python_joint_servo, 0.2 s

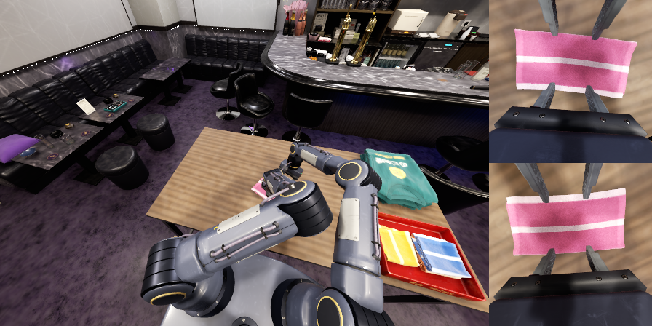R joints 1 78 20 51 -34 71 -129, 587 -74 67, -22 11 -97, 44 90 0, 60. L joints -61 84 -55 96 79 37 -55, 490 -26 67, 22 -11 -97, -45 -89 0, 60. Torso joints 593. Base. Camera 49 18 822, 62 16 -76, 25 -97 0
right.servo_j([0.022, 1.356, 0.350, 0.891, -0.587, 1.238, -2.258])
right.gripper.move(0.060)
left.servo_j([-1.069, 1.458, -0.955, 1.675, 1.374, 0.640, -0.957])
left.gripper.move(0.060)
torso.move(0.593)
base.move(0.000, 0.000, 0.000)

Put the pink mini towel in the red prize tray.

right.servo_j([0.024, 1.366, 0.348, 0.887, -0.588, 1.232, -2.259])
left.servo_j([-1.061, 1.462, -0.945, 1.674, 1.384, 0.629, -0.970])
